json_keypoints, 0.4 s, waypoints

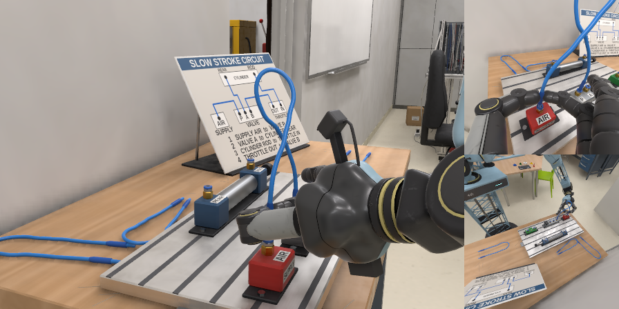R 638 531 108, 68 -66 -31, -69 -72 2, 2, tips 0 -14 157, 30 95 176, 0 11 161, -30 103 173. Base. Camera 604 1073 319, 14 -96 -24, -99 -14 0
{"arm": {"points": [556.0, 610.4, 145.8, 645.4, 538.9, 108.1, 630.1, 522.9, 108.6], "thumb": [0.0, -14.2, 156.9], "index": [30.3, 94.8, 176.2], "middle": [0.0, 11.2, 160.7], "ring": [-30.3, 103.0, 173.4]}, "base": [0.0, 0.0, 0.000]}

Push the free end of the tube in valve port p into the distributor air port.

{"arm": {"points": [556.2, 610.0, 148.6, 644.8, 537.5, 111.0, 630.9, 523.1, 111.6], "thumb": [0.0, -0.7, 149.4], "index": [30.3, 93.8, 176.3], "middle": [0.0, -13.8, 143.7], "ring": [-30.3, 106.6, 170.8]}, "base": [-0.6, 0.0, 0.000]}
